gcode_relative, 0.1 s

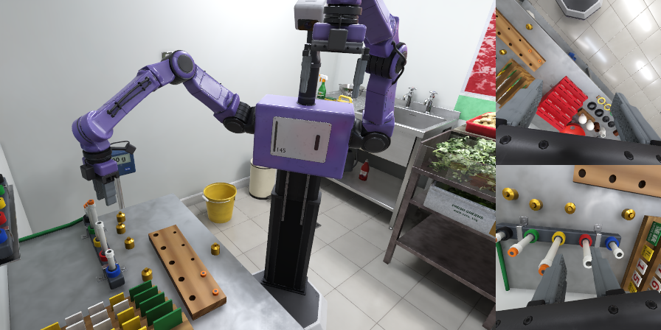R 526 -494 227, 0 -1 -100, 35 94 0, 36. L 459 74 581, 0 0 -100, 0 100 0, 94. Base. Camera 1106 76 704, -87 -23 -44, -28 96 4

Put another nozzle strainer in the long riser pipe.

T1 G91 G1 X0.5 Y20.6 Z-9.9
